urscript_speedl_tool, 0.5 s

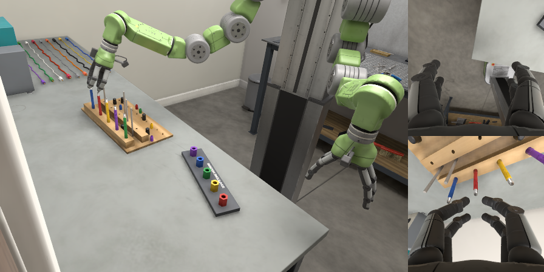R -390 496 1086, -39 91 -15, 37 0 -93, 21, tips 18 -19 146, 18 19 146, -18 19 146, -18 -19 146. L 389 493 573, 0 100 0, -76 0 65, 126, tips 18 74 147, 18 -74 147, -18 -74 147, -18 74 147. Base. Camera 670, 4 54 84, 100 -8 0

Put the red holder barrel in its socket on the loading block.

speedl(in_tool([0.013, 0.000, 0.042, 0.00, 0.00, 0.00]), a=5) # right
rq_move(211) # right
set_thumb([0.000, 0.000, 0.000]) # right
set_index([0.000, 0.000, 0.000]) # right
set_middle([0.000, 0.000, 0.000]) # right
set_ring([0.000, 0.000, 0.000]) # right
speedl(in_tool([0.000, 0.000, 0.000, 0.00, 0.00, 0.00]), a=5) # left
rq_move(0) # left
set_thumb([0.000, 0.000, 0.000]) # left
set_index([0.000, 0.000, 0.000]) # left
set_middle([0.000, 0.000, 0.000]) # left
set_ring([0.000, 0.000, 0.000]) # left
set_base([0.000, 0.000, 0.000])
